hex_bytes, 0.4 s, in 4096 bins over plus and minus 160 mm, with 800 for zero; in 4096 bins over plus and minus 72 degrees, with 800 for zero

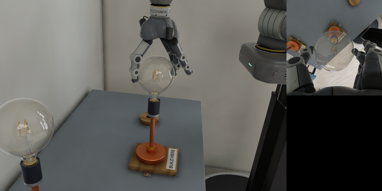R 52 305 802, 0 100 0, 88 0 47, 118, tips 0 -73 176, 30 96 176, 0 68 178, -30 107 171. Base. Camera 656, 2 44 90, 100 -4 0

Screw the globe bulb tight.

80880374E80080080000080073180B8009017558009108008008AC770800800800
